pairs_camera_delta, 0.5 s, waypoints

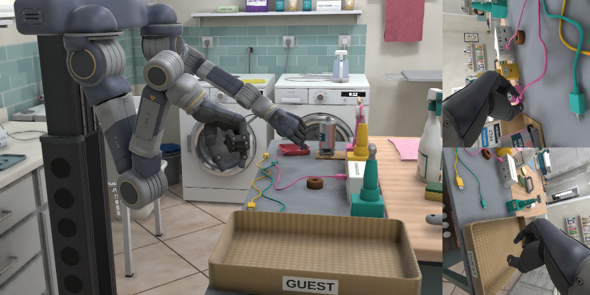R 22 33 1089, 20 97 -13, 90 -13 41, 16, tips 15 25 124, 15 69 125, 6 43 74, -10 40 66, -22 39 60. L 260 -6 1675, 69 58 44, -37 -24 90, 2, tips 15 -35 124, 16 -60 125, 7 -45 63, -10 -43 56, -22 -42 51. Base. Camera 517, -2 -96 -27

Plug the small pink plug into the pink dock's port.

R: grip=+1 thumb thumb_x=+0 thumb_y=+1 thumb_z=+0 index index_x=+0 index_y=+0 index_z=+0 middle middle_x=+0 middle_y=+0 middle_z=+0 ring ring_x=+0 ring_y=+0 ring_z=-1 little little_x=+0 little_y=+0 little_z=+0 | L: position x=+32 y=-16 z=-17 rotation rx=+0.7 ry=+20.5 rz=+5.3 grip=-2 thumb thumb_x=+1 thumb_y=-11 thumb_z=-4 index index_x=+1 index_y=+10 index_z=-4 ring ring_x=+0 ring_y=+0 ring_z=+0 little little_x=+0 little_y=+0 little_z=+0 | base forward=+0 left=+0 turn_left=+0.0
